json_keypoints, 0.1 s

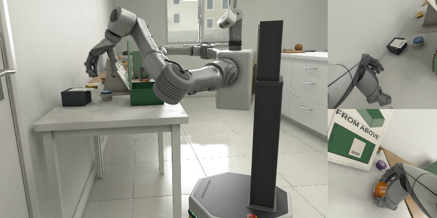R 757 -409 823, 13 0 -99, 99 -5 13, 47, tips 14 21 134, 25 82 135, 6 86 135, -11 81 131. L 505 478 976, 0 0 -100, -100 0 0, 75, tips 11 -5 134, 25 -96 135, 6 -97 135, -11 -97 131. Base. Camera -135 1419 1096, 37 -90 -24, -93 -37 -3
{"right": {"points": [742.3, -408.3, 942.1, 724.3, -407.1, 818.8, 790.4, -410.5, 827.2], "thumb": [13.8, 21.2, 133.6], "index": [24.8, 82.1, 135.2], "middle": [6.3, 86.2, 135.4], "ring": [-11.1, 80.8, 131.4]}, "left": {"points": [505.8, 478.3, 1096.3, 458.1, 478.1, 976.4, 552.8, 478.2, 976.2], "thumb": [11.2, -5.4, 134.0], "index": [24.6, -96.1, 135.1], "middle": [6.3, -96.6, 135.3], "ring": [-11.2, -97.4, 131.2]}, "base": [0.0, 0.0, 0.000]}

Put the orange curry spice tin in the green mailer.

{"right": {"points": [742.2, -408.2, 942.3, 731.8, -407.4, 820.0, 782.7, -410.0, 826.5], "thumb": [14.8, 45.2, 128.5], "index": [23.6, 67.0, 133.1], "middle": [6.3, 74.1, 133.3], "ring": [-11.1, 76.6, 130.4]}, "left": {"points": [505.4, 478.3, 1096.4, 457.8, 478.2, 976.5, 552.7, 478.2, 976.3], "thumb": [11.3, -5.2, 134.0], "middle": [6.3, -96.3, 135.3], "ring": [-11.2, -97.7, 131.2]}}
